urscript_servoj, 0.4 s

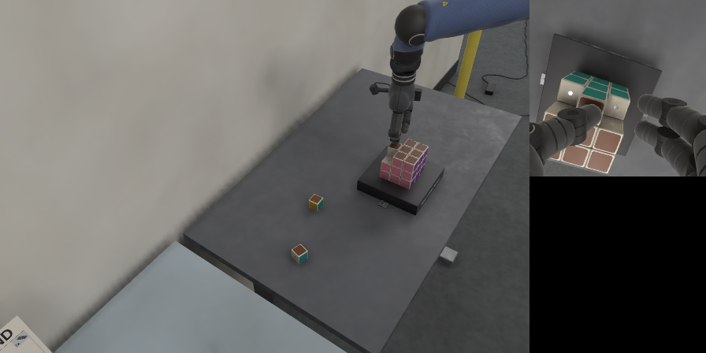R joints 127 39 -133 98 -70 26 -156, 791 -345 157, -3 -2 -100, 47 -88 1, 36, tips 0 -28 175, 15 30 178, -15 30 178. Torso joints 575. Base. Camera 199 557 1013, 59 -41 -70, -64 -77 -8
servoj([2.2209, 0.6742, -2.3295, 1.7110, -1.2299, 0.4507, -2.7146])
rq_move(195)
set_thumb([0.000, -0.028, 0.175])
set_index([0.015, 0.030, 0.178])
set_middle([-0.015, 0.030, 0.178])
set_torso([0.575])
set_base([0.000, 0.000, 0.0000])

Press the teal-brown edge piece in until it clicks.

servoj([2.2376, 0.6495, -2.3040, 1.7283, -1.2569, 0.4604, -2.6614])
rq_move(167)
set_thumb([0.000, -0.042, 0.179])
set_index([0.015, 0.033, 0.178])
set_middle([-0.015, 0.033, 0.178])
set_base([0.000, 0.000, -0.0001])
